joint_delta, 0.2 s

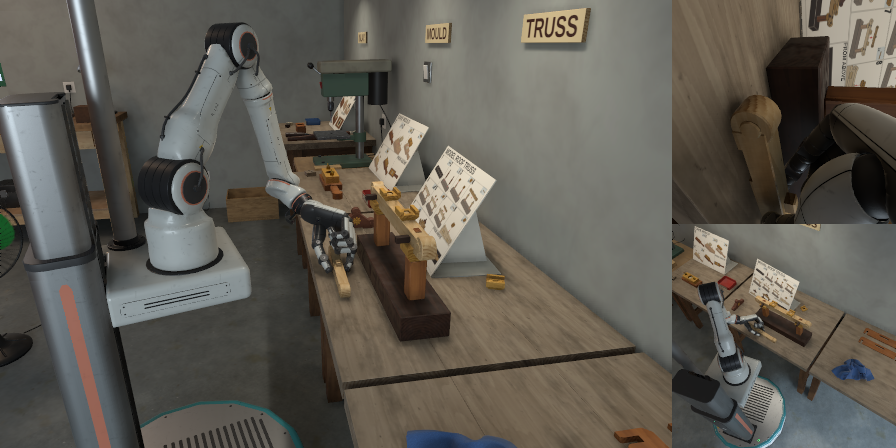R joints -36 33 130 -93 74 77, 449 14 26, -22 -73 -65, 96 -29 1, 12, tips 21 42 177, 22 90 179, 9 62 105, -14 57 94, -30 56 85. Torso joints 505. Base. Camera -18 -1046 592, 37 86 -36, 91 -41 -2

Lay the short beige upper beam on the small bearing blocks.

R500500500500500500488t500503500i500499500m500500500r500500501l501500500 B500500500
